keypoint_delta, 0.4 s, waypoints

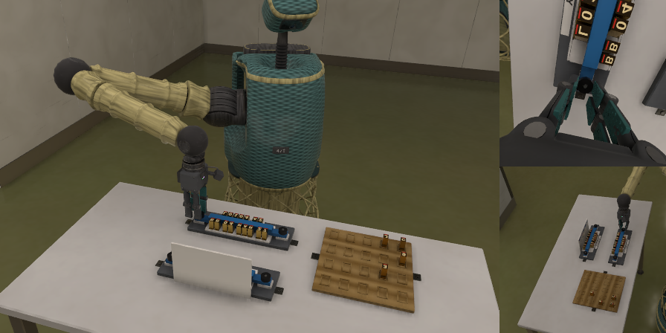R -146 770 1102, 0 100 -1, -34 -1 -94, 26. Base. Camera 1703, 1 49 87, 100 -2 0

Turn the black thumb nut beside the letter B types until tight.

R506500506514500475486501528 B500500500
